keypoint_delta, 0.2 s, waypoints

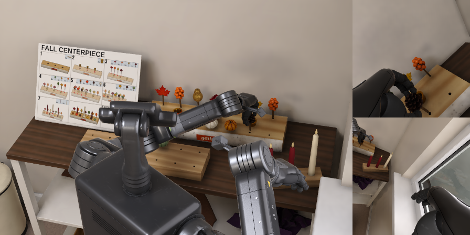R 163 987 907, 0 100 0, 72 0 69, 96, tips 15 -12 123, 21 106 124, 4 106 125, -13 107 122, -28 104 102. L 182 1319 1589, 11 97 21, -45 24 -86, 31, tips 15 -24 124, 23 -70 125, 6 -69 125, -10 -43 56, -22 -41 51. Base. Camera 1446, -4 63 77, 100 6 0

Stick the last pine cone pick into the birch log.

R500500500500500500500500500t500500500i500500500r500500500 L499505501508497512494504486t501488497i499507499m501506498r500501500l501500501 B500500500
